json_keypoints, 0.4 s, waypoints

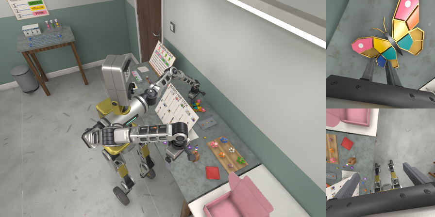R 489 -32 466, 0 0 -100, 0 -100 0, 110. L 83 715 19, 0 -1 -100, 6 -100 1, 27. Base. Camera 751 -415 1296, -46 50 -73, 73 68 0
{"right": {"points": [488.7, -32.4, 586.2, 488.8, 32.6, 466.2, 488.7, -97.4, 466.2]}, "left": {"points": [82.6, 716.4, 139.2, 83.9, 691.8, 19.4, 81.2, 738.8, 19.0]}, "base": [0.0, 0.0, 0.000]}

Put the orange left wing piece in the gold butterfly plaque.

{"left": {"points": [93.8, 708.9, 164.2, 95.1, 684.3, 44.4, 92.4, 731.3, 44.0]}, "base": [-0.2, 0.0, 0.000]}
